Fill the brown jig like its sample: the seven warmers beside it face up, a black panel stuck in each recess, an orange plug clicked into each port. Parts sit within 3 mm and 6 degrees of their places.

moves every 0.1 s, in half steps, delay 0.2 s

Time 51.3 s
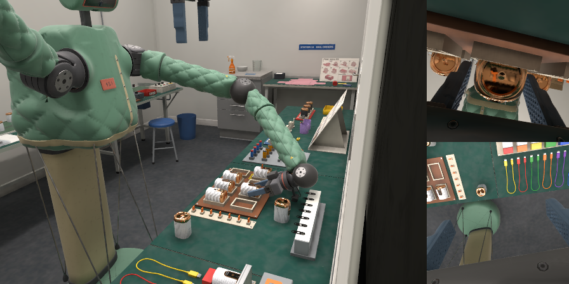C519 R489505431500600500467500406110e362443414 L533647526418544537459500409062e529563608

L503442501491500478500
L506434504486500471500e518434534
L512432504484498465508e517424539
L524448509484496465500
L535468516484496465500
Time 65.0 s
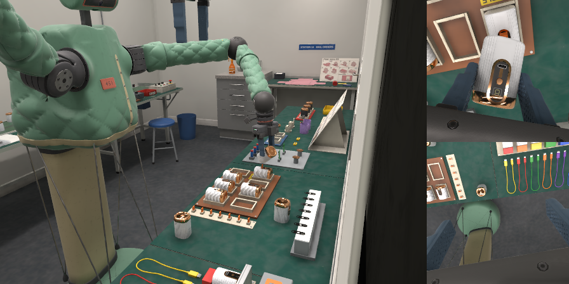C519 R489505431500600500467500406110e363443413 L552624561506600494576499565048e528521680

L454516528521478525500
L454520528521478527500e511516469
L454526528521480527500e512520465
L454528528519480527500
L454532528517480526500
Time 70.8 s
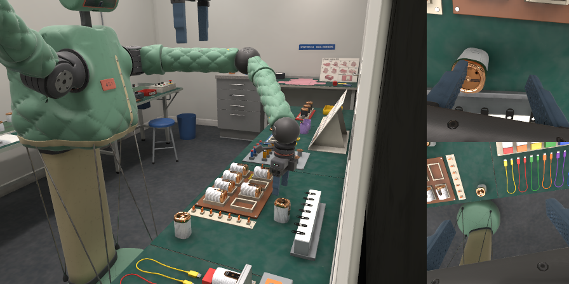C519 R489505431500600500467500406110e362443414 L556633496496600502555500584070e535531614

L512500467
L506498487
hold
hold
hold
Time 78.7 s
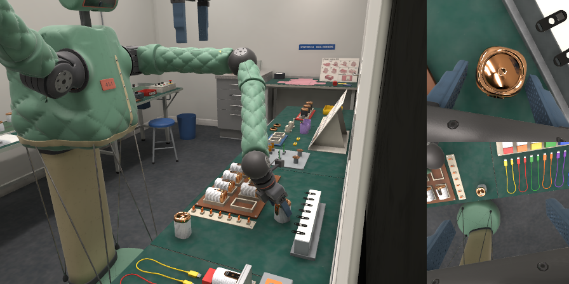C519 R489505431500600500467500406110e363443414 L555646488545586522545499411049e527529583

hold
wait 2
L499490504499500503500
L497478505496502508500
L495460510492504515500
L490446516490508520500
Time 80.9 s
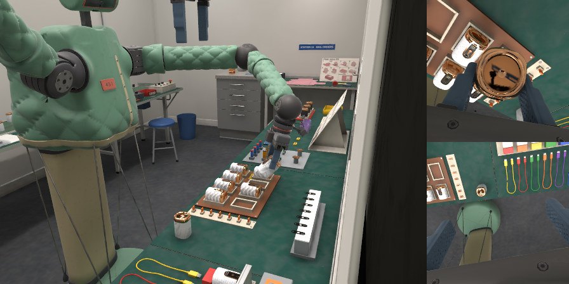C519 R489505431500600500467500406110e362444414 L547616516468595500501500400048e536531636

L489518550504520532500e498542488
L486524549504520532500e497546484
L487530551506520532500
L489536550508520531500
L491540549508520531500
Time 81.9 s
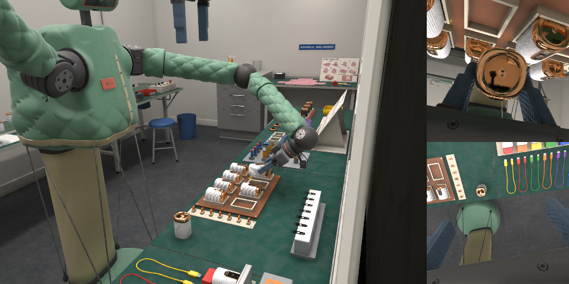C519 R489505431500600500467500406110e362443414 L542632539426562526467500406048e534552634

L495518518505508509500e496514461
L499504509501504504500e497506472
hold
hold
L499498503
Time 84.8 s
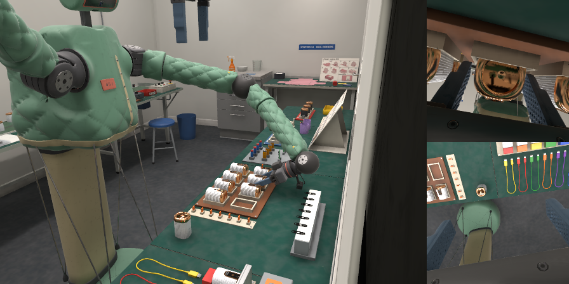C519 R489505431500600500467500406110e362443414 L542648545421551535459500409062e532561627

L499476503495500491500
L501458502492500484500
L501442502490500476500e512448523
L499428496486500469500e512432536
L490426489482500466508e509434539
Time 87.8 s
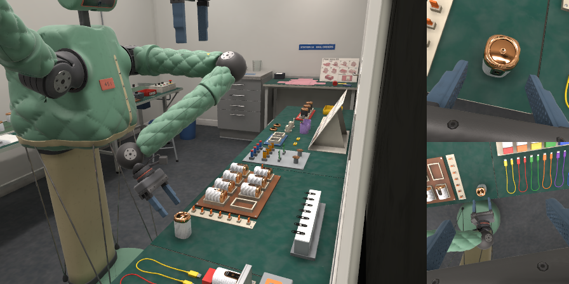C519 R489505431500600500467500406110e363443414 L463635473559577475461500408070e514531559

hold
L503510501
L506522498500502500500
L511532496
L515534495500502500500
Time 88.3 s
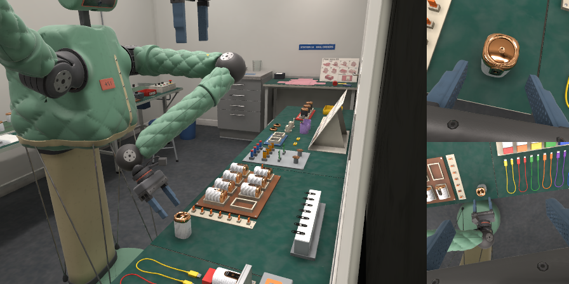C519 R489505431500600500466500406110e363443414 L463637473559577475461500408070e513532558

L521532493
L525526492
L525516492
L521510493498500501465
L511504496
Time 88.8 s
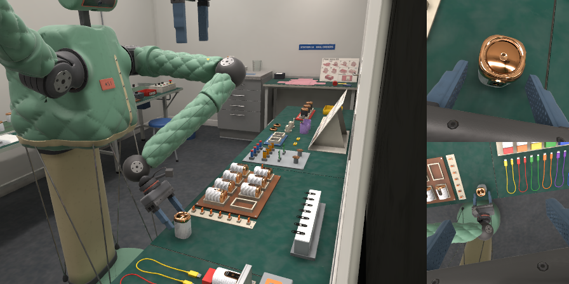C519 R489505431500600500467500406110e363443414 L468645471559577475460500408070e513537558

L506500500
L503496501
hold
hold
hold
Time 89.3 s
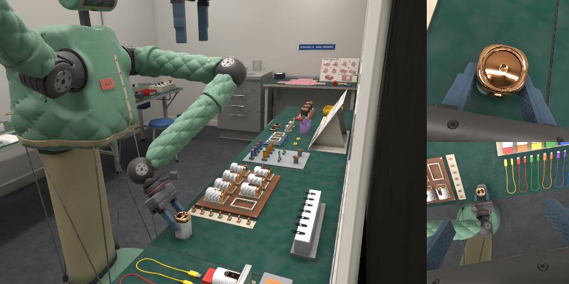C519 R489505431500600500467500406110e363443414 L471646470559577474460500408048e514537559

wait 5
L499494503
hold
L499496503
hold
L499496503
L499488503503500503500
L499480504504500507500
L508472510507500515500
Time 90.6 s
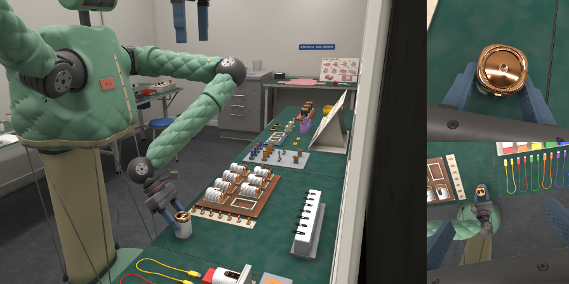C519 R489505431500600500467500406110e363443414 L471646470559577474460500408048e514537559

L518466517510500524500
L531462524512500530500
L540466531513500534500
L545472536516502537500
L547474535516502537500
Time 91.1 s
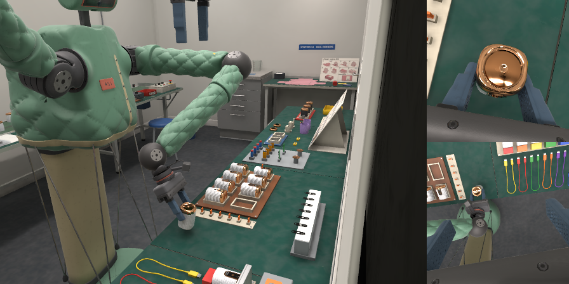C519 R489505431500600500467500406110e363443414 L476639473543588481460500408048e520532569

L545480534516500535500
L547482535516500535500
L545486536516500535500
L548488537516500535500
L546492538516500537500
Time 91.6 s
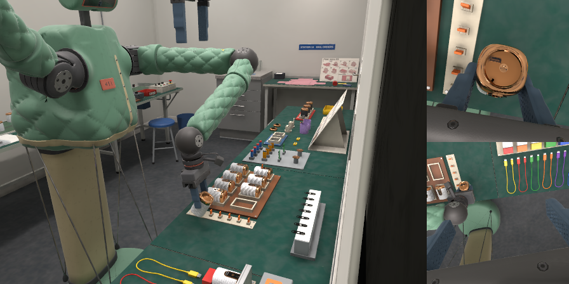C519 R489505431500600500466500406110e363443414 L488634482512599495459500409048e529530589

L548494537516500537500
L547498535516500535500
L545500536516500535500
L545502536516500535500
L545506536516502535500
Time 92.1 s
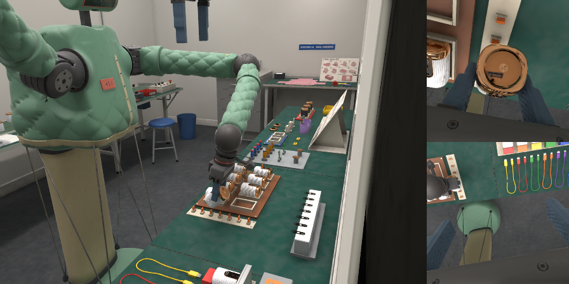C519 R489505431500600500467500406110e363443414 L501633491479597509459500409048e533537603

L548508537516502535500
L548512537518500534500
L547514535518500534500
L547516533516500535500
L544516532514500531500
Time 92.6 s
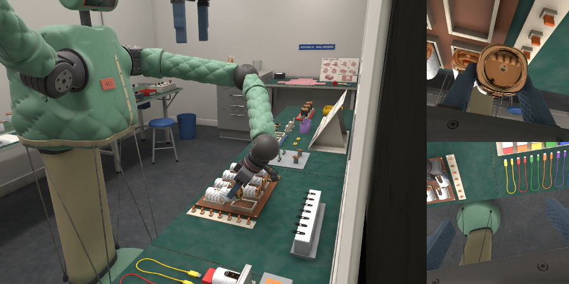C519 R489505431500600500467500406110e363443414 L515636501447581524459500409048e532551608

L537516528513502525500
L526510521508502518500
L515504514506500511500
L507500508504500505500
hold
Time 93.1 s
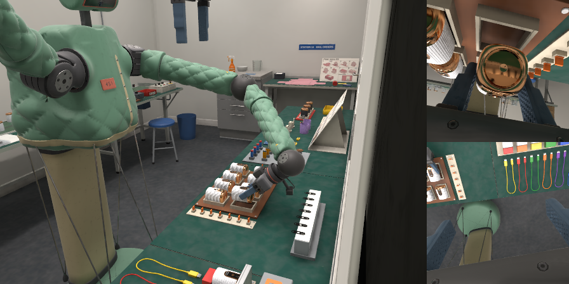C519 R489505431500600500467500406110e362443414 L524640506431566531458500409048e530559605

hold
hold
L499504503
L499510503497500499500
L497516503e493510479
L497518503e491512480
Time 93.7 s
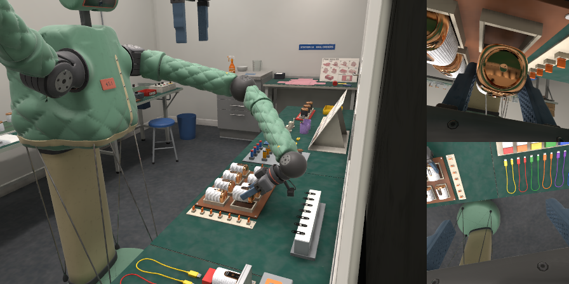C519 R489505431500600500467500406110e363443414 L524641507430564532458500409048e529560604

L498518501499498498500
L498514501
L499508503
L499504504500500500514
hold
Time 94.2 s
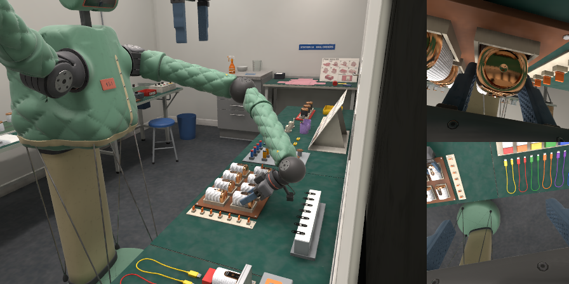C519 R489505431500600500467500406110e362443414 L524646507431565531459500409048e529562603

L499498503
hold
hold
hold
L499488503499500496500
L501478502495500491500
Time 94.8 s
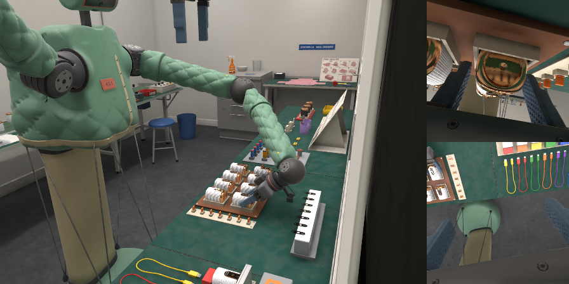C519 R489505431500600500467500406110e363443414 L524647507431565531459500409062e529562603

L504460501492500484500
L511448501488500477500
L530446501486500471500
L553454502485500467462
L578472500484500465500e508456506
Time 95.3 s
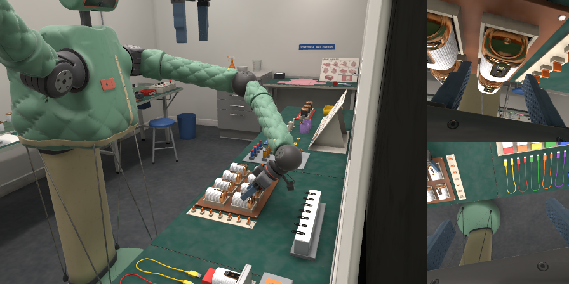C519 R489505431500600500467500406110e362443414 L526639507441576526459500409062e531555608

L595488500484500465500e505464503
L608494501484500463500
L613496503484498463500
L615498504484498463500
L613498503484500463500
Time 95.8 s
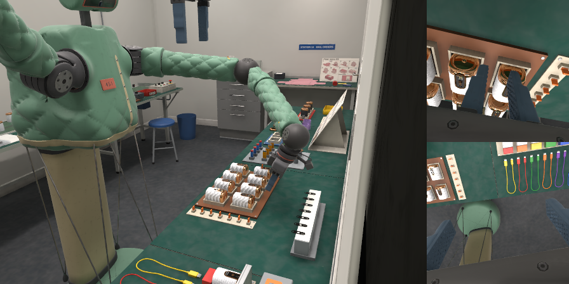C519 R489505431500600500466500406110e363443414 L549634506468594514459500409024e534543614

L601496501484500465500
L585496502486500471500e501496489
L560496503491500480500
L539496502494500487500
L518498503
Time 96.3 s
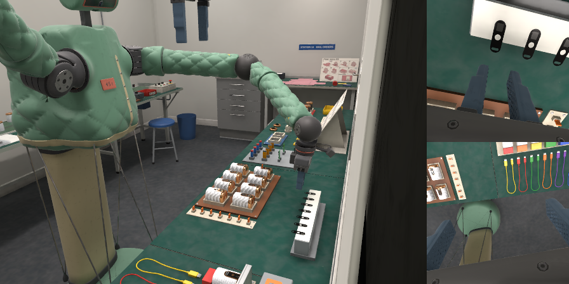C519 R489505431500600500467500406110e362443414 L576634506496600502460500409024e535538618

hold
L499496503499498498500
hold
hold
L497504503
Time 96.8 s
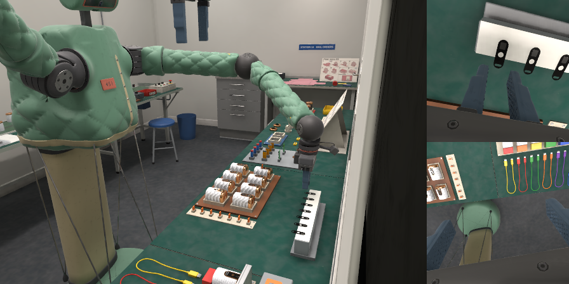C519 R489505431500600500467500406110e362443414 L579634506500600500460500408024e535537619

L497510503
L499518503
L499518503
L499520503
L499516503500502500500
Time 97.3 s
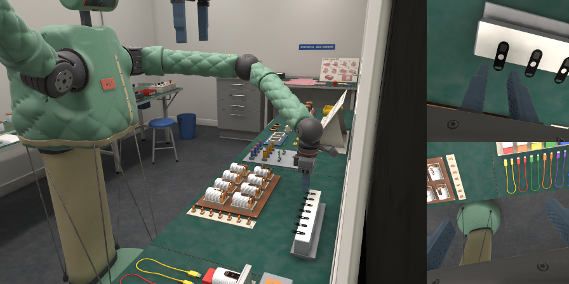C519 R489505431500600500467500406110e362443414 L579637506500600500460500408024e535538619

L499510503
L500504500500500500500
hold
hold
L501496502
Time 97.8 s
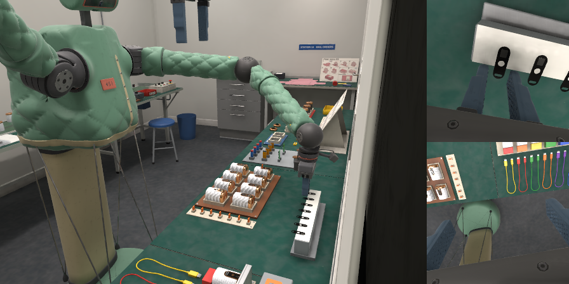C519 R489505431500600500467500406110e362443414 L579641506500600500460500408024e535541617

L501496502500500500485
hold
hold
hold
hold
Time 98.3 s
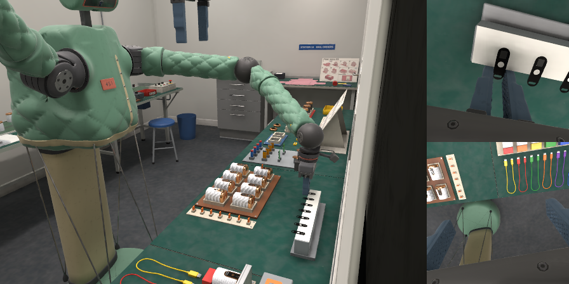C519 R489505431500600500467500406110e362443414 L580641506500600500460500408013e535541617

hold
L499494503
L497492505
L492486509501500502500
L487480517501500504500
L474478536502500506500
L461480555503500510500
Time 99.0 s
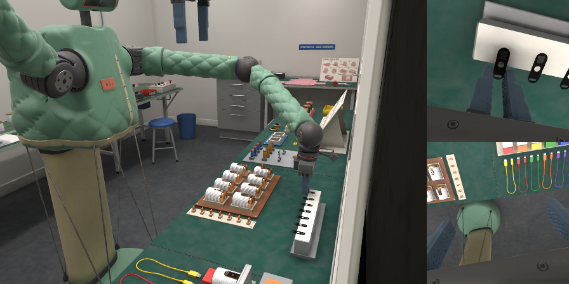C519 R489505431500600500467500406110e362443414 L579640507499600501460500408013e535541618

L448486572503500510500
L438490581502502508500
L436494586504502507500e501494567
L436496586504500507500e498492566
L436496586504500507500e496494566
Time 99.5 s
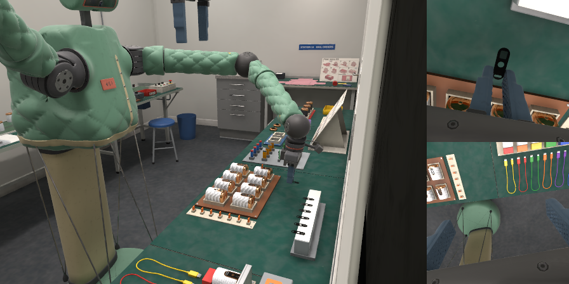C519 R489505431500600500467500406110e362443414 L567636523493600503459500409013e536537634

L436496586503502510500e493500570
L436494586503502510500
L438494586502500508500
L434498589504500507500
L436496588504500507500
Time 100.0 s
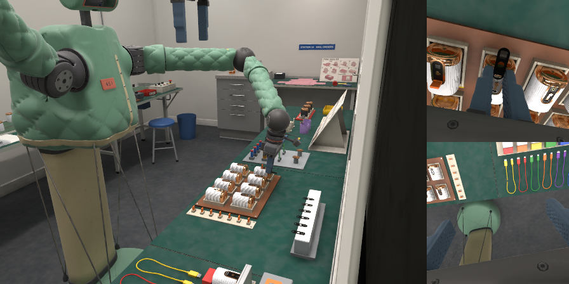C519 R489505431500600500467500406110e362443414 L550636545487599506458500409013e534533655

L437496584502502508500e483496564
L437494584502502508500
L441494578504500505500
L450498567504500505500
L465498547
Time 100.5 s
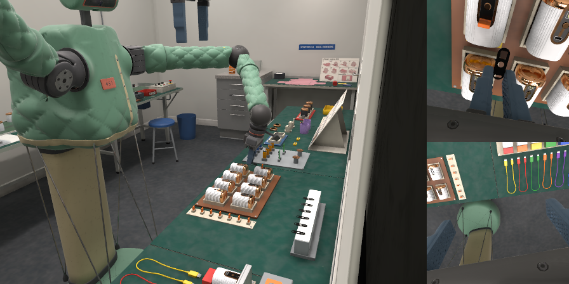C519 R489505431500600500467500406110e362443413 L534635567481598508458500409013e529531676

L478498530501500504500
hold
L496498506
hold
hold
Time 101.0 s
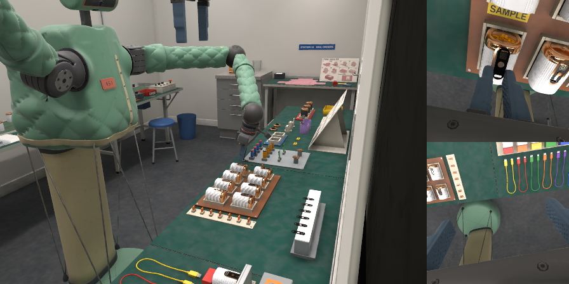C519 R489505431500600500466500406110e363443413 L527635576479597510458500409013e526532686

L495500504
L489504506
L487508506
L488512508
L490512508
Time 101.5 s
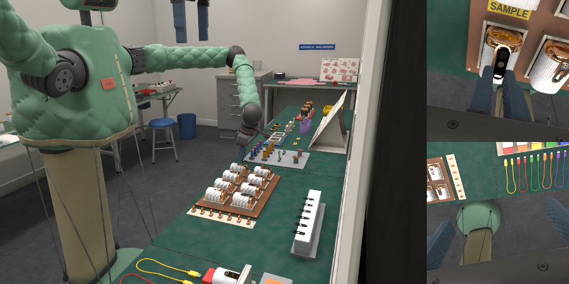C519 R489505431500600500467500406110e363443413 L526636576479597510458500409013e525532686

L493510504e504504492
L496506501
L496504501
hold
L499498503
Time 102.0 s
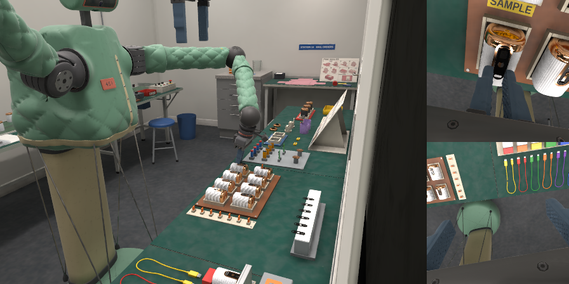C519 R489505431500600500467500406110e363444414 L524639577479597510458500409013e525533686

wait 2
L499500503
L499504503
L499506503
L499504503
hold
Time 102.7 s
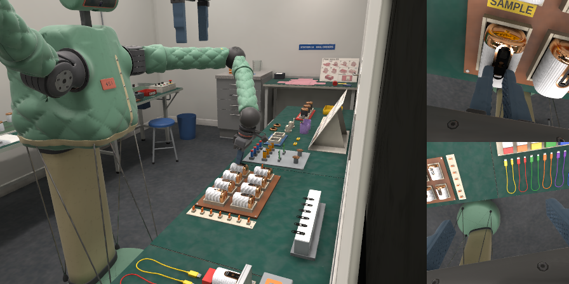C519 R489505431500600500467500406110e363444414 L524640577479597510458500409013e525534686

L499500503
hold
hold
hold
L498498501500502500510
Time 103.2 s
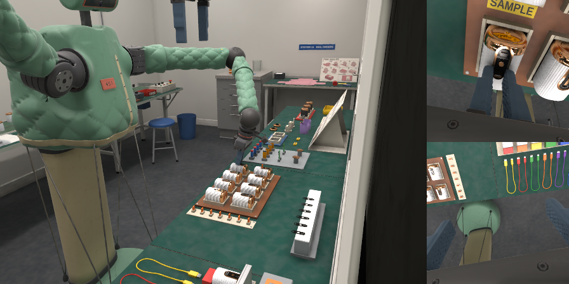C519 R489505431500600500467500406110e363444414 L524641577479597510458500409013e525534686

L498498501500502500509
hold
hold
L499492503496498493500
L499484503492498482500
L497484497487500473500
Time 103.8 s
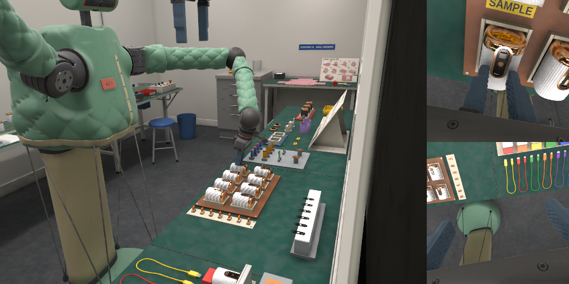C519 R489505431500600500467500406110e363444414 L524641577479597510457500410022e525534686

L489492480486502471500
L487504479489500478500
L491514486494500489500
L499518498e506510485
L500516500e506504487
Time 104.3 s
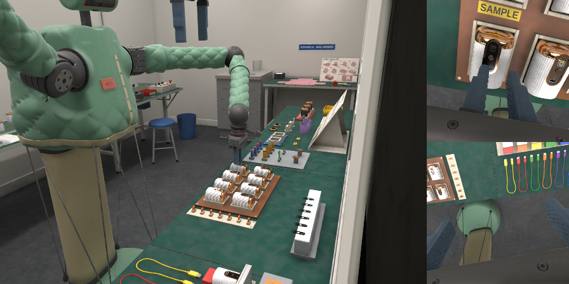C519 R489505431500600500466500406110e363444414 L522639574498600501457500410022e524533689

L499510503
hold
hold
hold
L497500503
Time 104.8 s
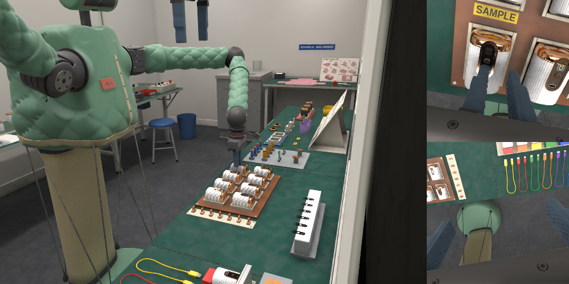C519 R489505431500600500467500406110e363443414 L523641573500600500457500410022e525534688

L499492503
L510486497
L522484491
L527490487
L527500487
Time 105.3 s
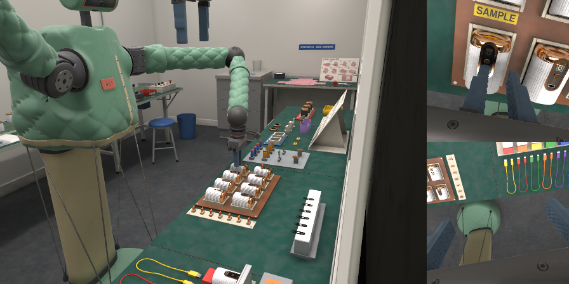C519 R490505431500600500467500406110e363444414 L524640573500600500457500410022e525533688

L516506492
L506510500
L499512503
L499512503
hold
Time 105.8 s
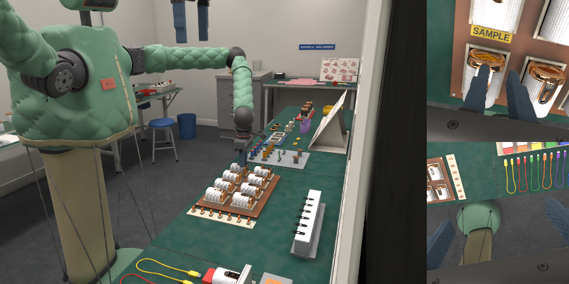C519 R489505431500600500467500406110e363444414 L529641570500600500457500410022e526534685

hold
L499510503
hold
hold
L501502502
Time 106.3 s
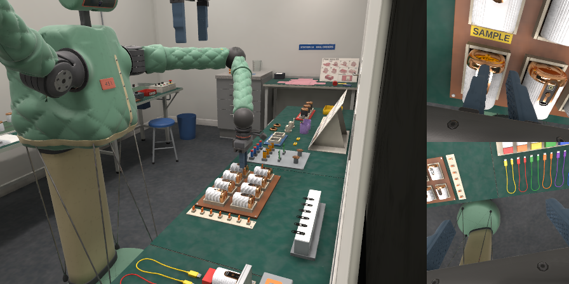C519 R489505431500600500466500406110e363443414 L529641570500600501457501410022e526534685

L503494497497500499503
L513480481
L523468461
L534464438e524484438
L544470422500498500500
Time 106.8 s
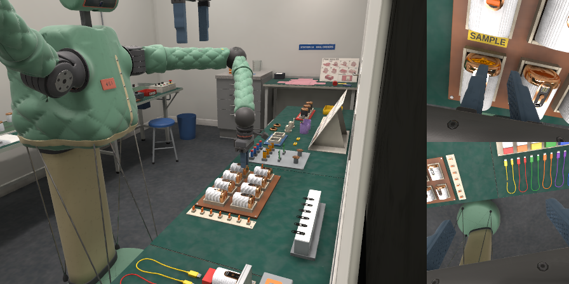C519 R490505431500600500466500406110e363444414 L531639567500600500457500410025e526534684

L553474411
L557480410
L557484410
L555488410e518510401
L556490408e516510396
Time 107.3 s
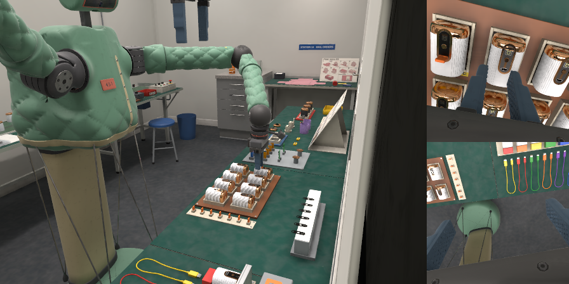C519 R489505430500600500467500406110e363444414 L544633546500600500458500409025e532531665

Re521500501 L556494408499498498500e512514395
L555498410e508522394
L556494408
L557506410
L555506412497498499500
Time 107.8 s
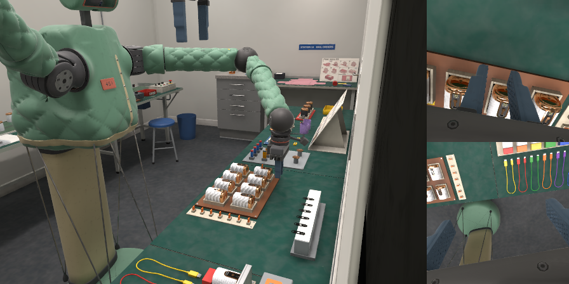C519 R489505431500600500467500406110e362443414 L560631521500600501459500409025e536532641

L552506420
L545508431
L532504450
L516502472
L508500491
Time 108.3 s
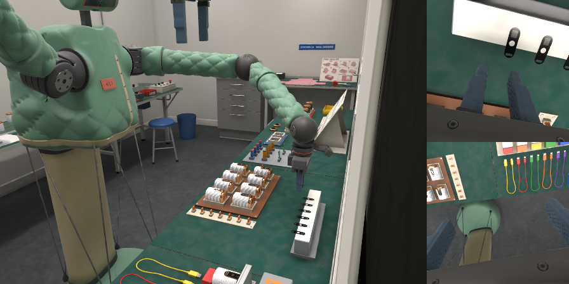C519 R489505431500600500467500406110e362443414 L573634499500600500460500408025e535538616

hold
hold
hold
L499502503
L499510503
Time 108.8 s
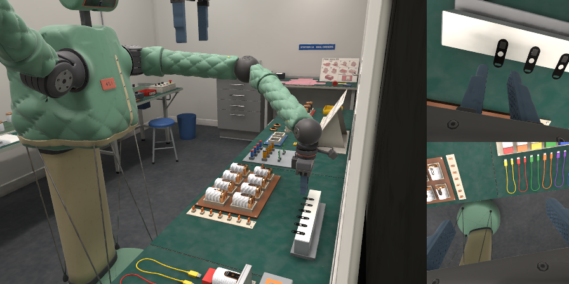C519 R489505431500600500467500406110e362443414 L575634497500600500460500408025e534540612

L499518503
L499518503
L499518503
L499514503500500500500
L499512503
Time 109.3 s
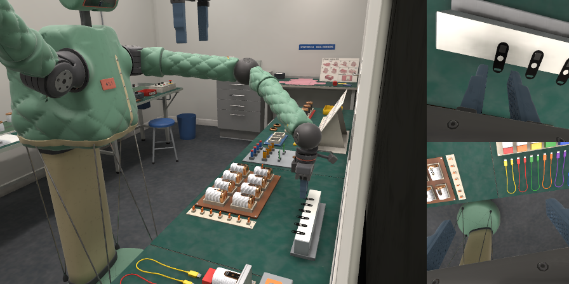C519 R489505431500600500467500406110e362443414 L575639497500600500460500408025e534542611

L501506502
hold
L501498502
L501496502500500500485
hold
